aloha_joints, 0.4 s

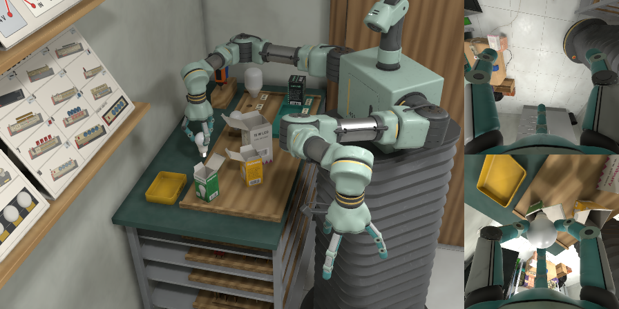R joints 90 55 -87 95 -127 113 31, 513 -343 237, 0 0 -100, -88 47 0, 46, tips 0 -30 146, 27 16 146, -27 15 146. L joints 98 -12 75 101 30 132 129, 424 439 356, 0 0 -100, 0 -100 0, 142, tips 0 82 147, 71 -41 147, -71 -41 147. Torso joints 494. Base. Camera 933 1184 1241, -27 -78 -57, -93 37 -6
[1.710, -0.201, 1.304, 1.769, 0.528, 2.311, 2.253, 1.00, 0.000, 0.082, 0.147, 0.071, -0.041, 0.147, -0.071, -0.041, 0.147, 1.575, 0.958, -1.521, 1.654, -2.216, 1.980, 0.534, 0.32, 0.000, -0.030, 0.146, 0.027, 0.016, 0.146, -0.027, 0.015, 0.146, 0.494, 0.000, 0.000, 0.000]

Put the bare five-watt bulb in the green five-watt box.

[1.712, -0.202, 1.305, 1.772, 0.526, 2.310, 2.251, 1.00, 0.000, 0.082, 0.147, 0.071, -0.041, 0.147, -0.071, -0.041, 0.147, 1.523, 0.875, -1.494, 1.639, -2.243, 1.966, 0.687, 0.22, 0.000, -0.022, 0.143, 0.016, 0.009, 0.142, -0.017, 0.010, 0.142, 0.495, 0.000, 0.000, 0.000]
